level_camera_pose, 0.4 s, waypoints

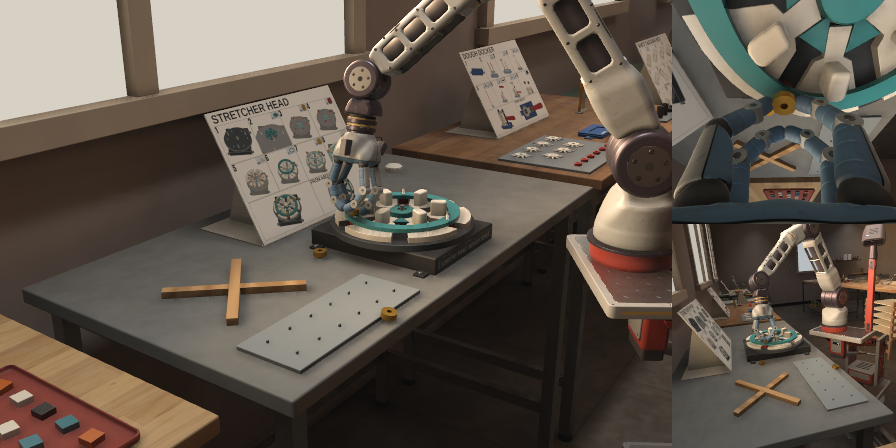R 19 486 1448, -15 97 -19, 80 0 -61, 21, tips 18 -18 146, 18 19 146, -18 6 141, -18 -6 142. Base. Camera 584, -1 34 94, 100 2 0
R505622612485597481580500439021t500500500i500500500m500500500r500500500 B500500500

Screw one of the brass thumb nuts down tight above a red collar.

R504622613478597488549500413005t500528486i500462479m500476487r500523487
